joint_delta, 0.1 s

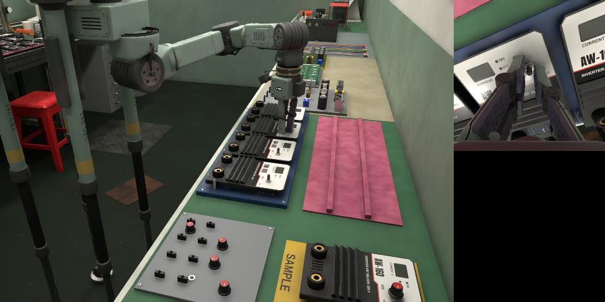R joints -67 95 77 120 79 99 148, 632 48 853, 0 0 -100, -39 -92 0, 10. Torso joints 580. Base. Camera 735 -927 1264, -24 86 -45, 96 26 0

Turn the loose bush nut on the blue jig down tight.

R502488495498509511656499 B500500500
